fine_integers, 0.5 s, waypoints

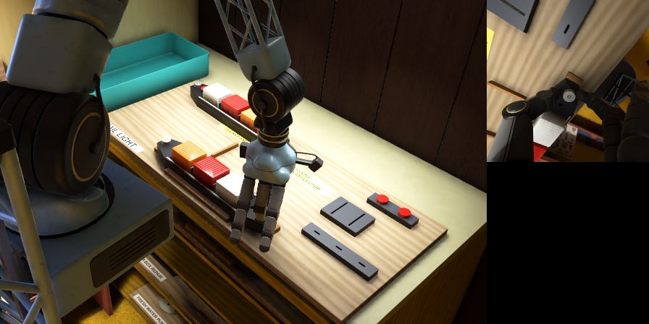R 483 -71 75, 0 0 -100, -93 -37 0, 29, tips 0 -27 176, 30 121 160, 0 26 178, -30 123 159. Base. Camera -222 -559 827, 63 50 -60, 64 -76 4
48267,-7123,7470,-25960,17684,-77,2914,0,-2689,17591,3034,12093,16035,0,2555,17802,-3034,12255,15900,0,0,0

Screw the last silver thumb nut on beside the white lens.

48270,-7150,7434,-25952,17685,-63,1959,0,-1866,17586,3034,12524,15612,0,2404,17837,-3034,12403,15758,43,1,-4
